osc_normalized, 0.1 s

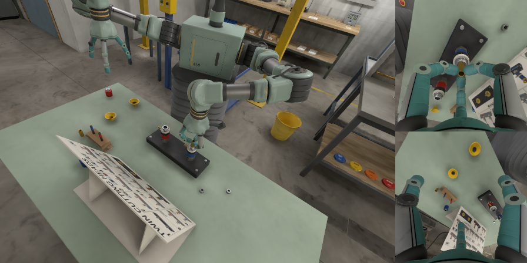R 345 -351 310, 0 0 -100, 0 100 0, 142, tips 0 -82 147, 71 41 147, -71 41 147. L 478 74 133, 0 -1 -100, 75 66 0, 11, tips 0 14 131, 12 -6 132, -11 -6 132. Base. Camera 955 161 685, -70 -11 -71, -29 95 13

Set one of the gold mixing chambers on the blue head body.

[0.000, 0.000, 0.000, 0.000, 0.000, 0.000, -1.00, 0.000, 0.000, 0.000, 0.000, 0.000, 0.000, 0.000, 0.000, 0.000, 0.000, -0.003, -0.041, 0.000, 0.000, 0.000, 1.00, 0.000, 0.013, 0.008, 0.019, -0.003, 0.016, -0.026, -0.007, 0.017, 0.000, 0.000, 0.000]
